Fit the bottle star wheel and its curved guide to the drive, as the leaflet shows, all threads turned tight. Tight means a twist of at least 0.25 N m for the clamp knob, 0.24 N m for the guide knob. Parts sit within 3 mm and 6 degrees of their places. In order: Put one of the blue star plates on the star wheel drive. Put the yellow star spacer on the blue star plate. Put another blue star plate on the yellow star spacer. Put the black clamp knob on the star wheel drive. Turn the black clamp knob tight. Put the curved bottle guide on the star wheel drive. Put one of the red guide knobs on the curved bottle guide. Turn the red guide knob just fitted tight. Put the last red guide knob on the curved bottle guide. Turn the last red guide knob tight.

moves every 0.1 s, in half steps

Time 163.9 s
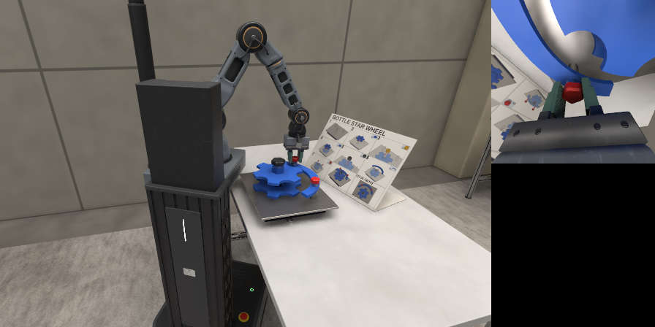C525 R551622516499600500400499502030e504502510

R500504500500620500500
R500504500500620500500
R500504500500620500500
R500504500500620500500
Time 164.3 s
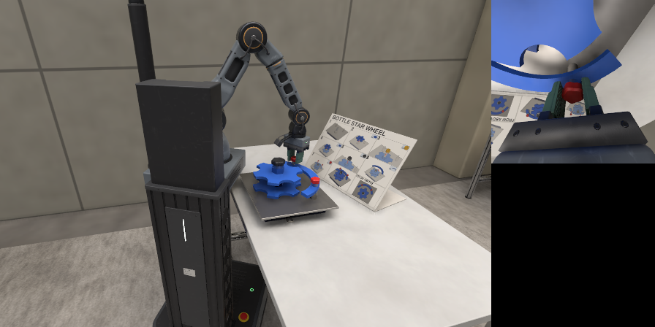C525 R551622516499600500438500578030e504502510

R500504500500620500500
R500504500500620500500
R500504500500620500500
R500504500500620500500
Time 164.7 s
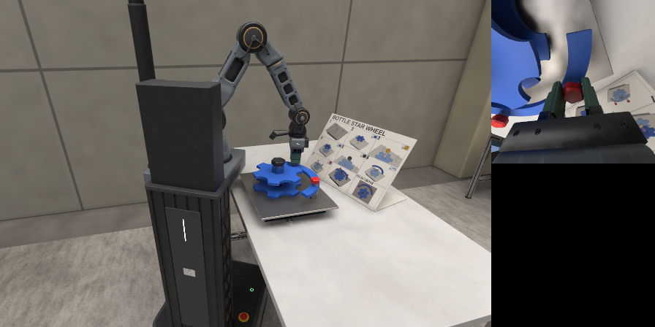C525 R551622515499600500520500598030e505502510

R499504499500620500500
R497504500500620500500
R499504501500620500500
R499504501500618500500
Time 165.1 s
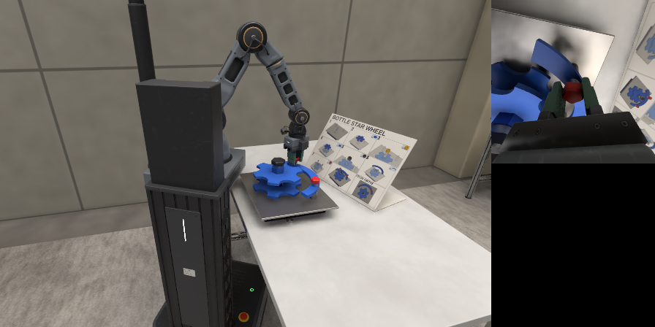C525 R551622515499600500588501547030e504502510

R499504501500620500500
R499504501500620500500
R499504501500620500500
R499504501500620500500
